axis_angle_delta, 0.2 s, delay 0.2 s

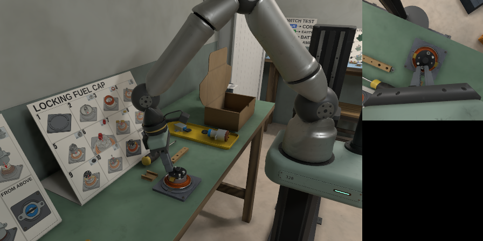R 306 -343 861, -13 24 -96, 88 47 0, 8. Base. Camera 915 37 1327, -80 -45 -40, -49 87 1

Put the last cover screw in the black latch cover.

position: 0.0 0.0 0.0; rotation: 0.86 0.52 0.03 0.4; gripper: 1.4
base: 0.0 0.0 0.0
